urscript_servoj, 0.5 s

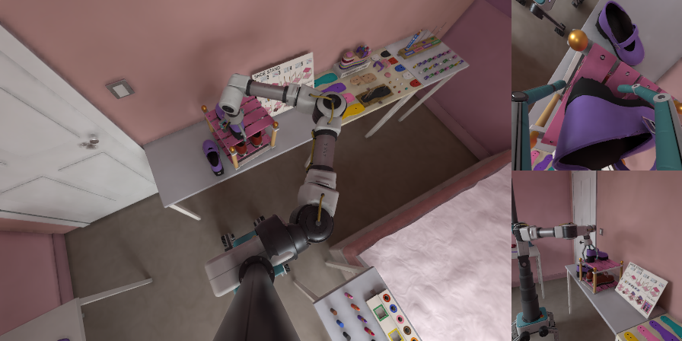R joints 99 44 -101 91 -96 81 -141, 600 -198 262, 20 -8 -98, 97 15 18, 109, tips 0 -74 198, 47 27 200, -47 27 200. Torso joints 423. Base. Camera 35 -33 1162, 32 -16 -93, -44 -90 0
servoj([1.7247, 0.7735, -1.7561, 1.5927, -1.6743, 1.4064, -2.4526])
rq_move(96)
set_thumb([0.000, -0.074, 0.198])
set_index([0.047, 0.027, 0.200])
set_middle([-0.047, 0.027, 0.200])
set_torso([0.423])
set_base([0.000, 0.000, 0.0000])

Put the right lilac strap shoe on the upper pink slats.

servoj([1.7485, 0.7801, -1.7446, 1.6035, -1.6572, 1.4346, -2.4544])
rq_move(97)
set_thumb([0.000, -0.074, 0.200])
set_index([0.047, 0.027, 0.199])
set_middle([-0.046, 0.027, 0.199])
